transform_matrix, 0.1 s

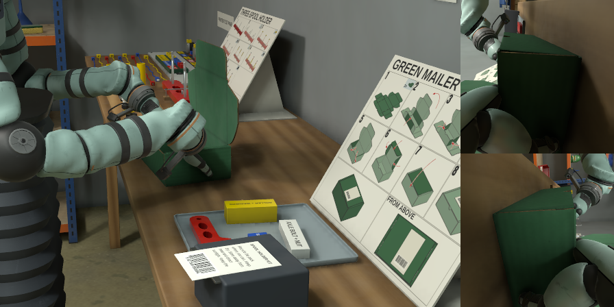R 460 -95 25, 58 28 -77, -26 95 15, 5, tips 14 31 103, 18 48 104, 4 49 104. L 421 112 24, 65 -5 -76, -11 98 -16, 4, tips 17 -30 104, 16 -47 104, 4 -48 105. Base. Camera 283 -1376 446, 16 94 -29, 99 -17 0
right matrix: -0.773 -0.265 0.577 0.460 -0.117 0.953 0.280 -0.095 -0.624 0.149 -0.767 0.025; gripper: 0.005; thumb: 0.014 0.031 0.103; index: 0.018 0.048 0.104; middle: 0.004 0.049 0.104
left matrix: -0.753 -0.112 0.648 0.421 -0.186 0.981 -0.047 0.112 -0.630 -0.156 -0.760 0.024; gripper: 0.004; thumb: 0.017 -0.030 0.104; index: 0.016 -0.047 0.104; middle: 0.004 -0.048 0.105
base: 0.000 0.000 0.000

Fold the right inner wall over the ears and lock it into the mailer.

right matrix: -0.696 -0.272 0.664 0.457 -0.106 0.954 0.280 -0.094 -0.710 0.124 -0.694 0.014; gripper: 0.000; thumb: 0.015 0.048 0.096; index: 0.017 0.040 0.101; middle: 0.004 0.045 0.102
left matrix: -0.736 -0.110 0.668 0.423 -0.183 0.982 -0.039 0.113 -0.652 -0.150 -0.743 0.020; gripper: 0.000; thumb: 0.016 -0.051 0.095; index: 0.016 -0.035 0.099; middle: 0.004 -0.041 0.102
